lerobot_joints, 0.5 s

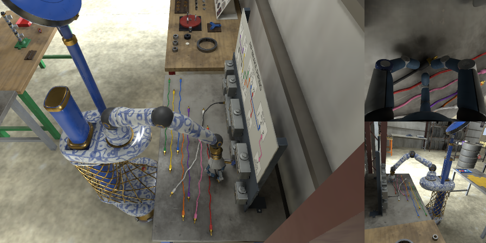R joints 22 58 19 83 124 -45 -18, 616 -184 15, 10 -36 -93, -69 -70 20, 26, tips 0 -21 133, 18 10 132, -19 11 132. Torso joints 571. Base. Camera 475 -745 1305, -4 59 -81, 100 3 -3
{"j1.pos": 22.5, "j2.pos": 57.9, "j3.pos": 19.4, "j4.pos": 82.7, "j5.pos": 124.2, "j6.pos": -44.6, "j7.pos": -18.1, "grip.pos": 19, "thumb_x.pos": 0.0, "thumb_y.pos": -21.0, "thumb_z.pos": 132.6, "index_x.pos": 18.4, "index_y.pos": 10.2, "index_z.pos": 132.4, "middle_x.pos": -18.6, "middle_y.pos": 11.1, "middle_z.pos": 132.5, "t1.pos": 570.7, "forward.pos": 0.0, "left.pos": 0.0, "turn_left.pos": 0.0}

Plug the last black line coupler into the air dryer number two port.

{"j1.pos": 22.3, "j2.pos": 59.8, "j3.pos": 18.5, "j4.pos": 82.0, "j5.pos": 122.8, "j6.pos": -42.8, "j7.pos": -17.3, "grip.pos": 11, "thumb_x.pos": 0.0, "thumb_y.pos": -14.3, "thumb_z.pos": 132.6, "index_x.pos": 14.4, "index_y.pos": 8.2, "index_z.pos": 132.4, "middle_x.pos": -13.3, "middle_y.pos": 8.0, "middle_z.pos": 132.6, "t1.pos": 570.5, "forward.pos": 0.2, "left.pos": 0.1, "turn_left.pos": 0.0}
